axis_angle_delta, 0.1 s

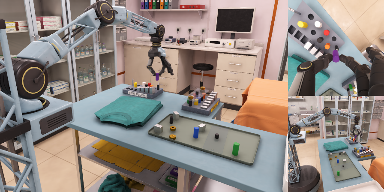R 974 -69 155, 4 -3 -100, 67 -74 5, 16, tips 0 -21 176, 30 95 176, 0 18 178, -30 95 176. Base. Camera -392 -756 537, 81 47 -34, 50 -86 0

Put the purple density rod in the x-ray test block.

position: 2.1 2.8 -2.9; rotation: 0.03 0.02 1.00 6.9; gripper: 0.1; thumb: 0.0 1.4 -0.5; index: 0.0 0.0 0.0; middle: 0.0 -2.0 -0.9; ring: 0.0 -0.1 0.0
base: 0.0 0.0 0.0
